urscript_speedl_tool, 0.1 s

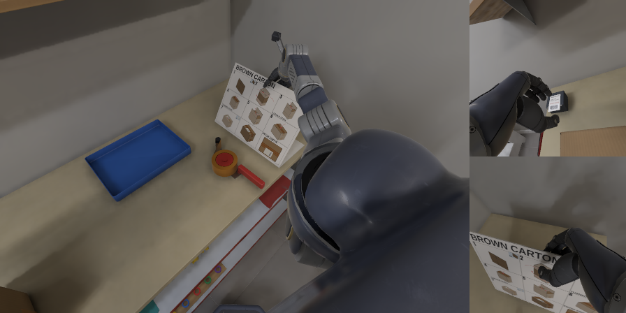R 141 502 813, -56 79 25, 69 28 67, 23, tips 16 30 123, 21 67 125, 4 68 125, -12 68 122, -28 70 110. L -736 405 -55, -22 93 30, 84 34 -42, 40, tips 15 -19 125, 21 -74 126, 4 -74 126, -13 -75 122, -28 -77 109. Base. Head -44 50. Camera 753, 0 76 64, 100 0 0

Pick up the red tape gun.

speedl(in_tool([0.000, 0.000, 0.000, 0.00, 0.00, 0.00]), a=5) # right
rq_move(199) # right
set_thumb([-0.007, -0.040, 0.015]) # right
set_index([0.000, 0.000, 0.000]) # right
set_middle([0.000, -0.019, 0.005]) # right
set_ring([0.000, 0.000, 0.000]) # right
set_little([0.000, -0.011, 0.000]) # right
speedl(in_tool([0.000, 0.000, 0.000, 0.00, 0.00, 0.00]), a=5) # left
rq_move(150) # left
set_thumb([0.000, 0.000, 0.000]) # left
set_index([0.000, 0.000, 0.000]) # left
set_middle([0.000, 0.000, 0.000]) # left
set_ring([0.000, 0.000, 0.000]) # left
set_little([0.000, 0.000, 0.000]) # left
set_base([0.000, 0.000, 0.00])
set_head([0.00, 0.00])
